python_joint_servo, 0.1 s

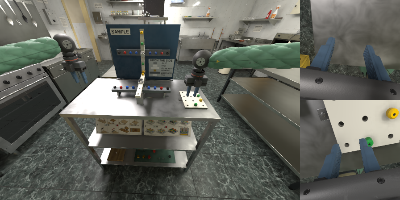R joints 122 54 -119 119 -75 79 -119, 666 -251 82, 0 0 -100, -3 -100 0, 32. L joints 107 67 -94 105 99 -98 -149, 724 441 142, 0 0 -100, -14 -99 0, 50. Torso joints 537. Camera 148 2 431, 80 1 -60, 1 -100 0
right.servo_j([2.131, 0.935, -2.073, 2.078, -1.312, 1.377, -2.077])
right.gripper.move(0.032)
left.servo_j([1.860, 1.162, -1.646, 1.841, 1.726, -1.718, -2.600])
left.gripper.move(0.050)
torso.move(0.537)

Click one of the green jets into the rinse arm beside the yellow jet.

right.servo_j([2.121, 1.005, -2.090, 2.126, -1.355, 1.381, -2.087])
left.servo_j([1.859, 1.162, -1.646, 1.839, 1.726, -1.718, -2.601])
